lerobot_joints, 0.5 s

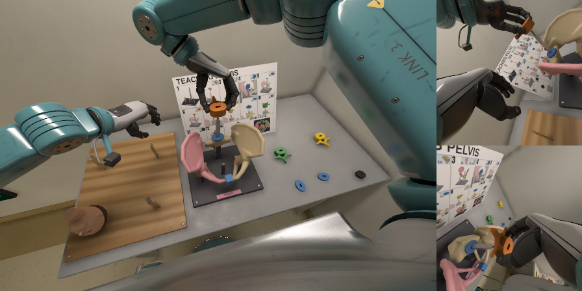R joints 121 -4 -126 62 124 -115 133, 469 -104 283, -41 1 -91, -2 -100 0, 41, tips 15 18 124, 24 73 126, 6 74 126. L joints 67 49 -65 125 42 -56 29, 499 100 220, 31 -11 -95, -66 69 -29, 32, tips 15 -23 125, 23 -70 126, 7 -70 125. Torso joints 294. Base. Head -15 55. Camera 143 -19 577, 55 -15 -82, -26 -97 0
{"right_j1.pos": 121.3, "right_j2.pos": -3.9, "right_j3.pos": -126.4, "right_j4.pos": 61.6, "right_j5.pos": 123.6, "right_j6.pos": -114.9, "right_j7.pos": 133.2, "right_grip.pos": 42, "right_thumb_x.pos": 14.5, "right_thumb_y.pos": 17.7, "right_thumb_z.pos": 124.4, "right_index_x.pos": 24.2, "right_index_y.pos": 72.7, "right_index_z.pos": 125.6, "right_middle_x.pos": 6.2, "right_middle_y.pos": 73.7, "right_middle_z.pos": 125.7, "left_j1.pos": 66.6, "left_j2.pos": 49.2, "left_j3.pos": -65.2, "left_j4.pos": 125.1, "left_j5.pos": 42.2, "left_j6.pos": -55.8, "left_j7.pos": 29.0, "left_grip.pos": 33, "left_thumb_x.pos": 14.8, "left_thumb_y.pos": -23.4, "left_thumb_z.pos": 124.6, "left_index_x.pos": 23.5, "left_index_y.pos": -70.4, "left_index_z.pos": 125.8, "left_middle_x.pos": 6.5, "left_middle_y.pos": -70.0, "left_middle_z.pos": 125.2, "t1.pos": 294.5, "forward.pos": 0.0, "left.pos": 0.0, "turn_left.pos": 0.0, "pan.pos": -14.9, "tilt.pos": 55.1}

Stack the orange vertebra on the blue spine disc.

{"right_j1.pos": 113.2, "right_j2.pos": -2.3, "right_j3.pos": -121.2, "right_j4.pos": 61.7, "right_j5.pos": 115.8, "right_j6.pos": -114.8, "right_j7.pos": 137.3, "right_grip.pos": 26, "right_thumb_x.pos": 15.0, "right_thumb_y.pos": 27.1, "right_thumb_z.pos": 123.1, "right_index_x.pos": 23.7, "right_index_y.pos": 68.7, "right_index_z.pos": 125.1, "right_middle_x.pos": 6.1, "right_middle_y.pos": 68.4, "right_middle_z.pos": 124.5, "left_j1.pos": 66.7, "left_j2.pos": 49.2, "left_j3.pos": -65.2, "left_j4.pos": 125.1, "left_j5.pos": 42.3, "left_j6.pos": -55.8, "left_j7.pos": 29.0, "left_grip.pos": 33, "left_thumb_x.pos": 14.9, "left_thumb_y.pos": -23.2, "left_thumb_z.pos": 124.6, "left_index_x.pos": 23.5, "left_index_y.pos": -70.4, "left_index_z.pos": 125.8, "left_middle_x.pos": 6.5, "left_middle_y.pos": -70.7, "left_middle_z.pos": 125.5, "t1.pos": 294.2, "forward.pos": -0.1, "left.pos": 0.1, "turn_left.pos": 0.0, "pan.pos": -14.9, "tilt.pos": 55.1}
